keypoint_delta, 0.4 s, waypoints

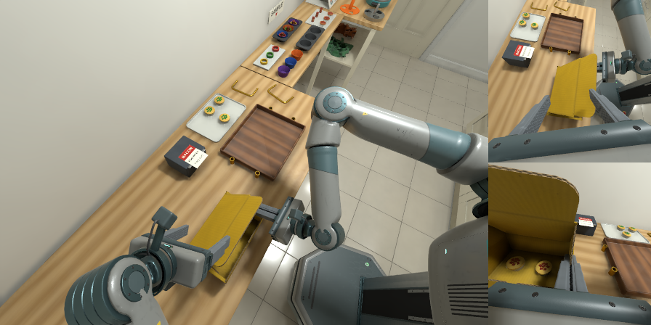R 45 708 248, -75 48 46, 52 0 86, 2. L -72 535 113, 29 85 44, 95 -18 -27, 95. Base. Camera 810, 3 86 51, 100 -4 0

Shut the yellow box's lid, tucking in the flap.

R499500500499502498504502506 L517548564529480461555494513 B500500500
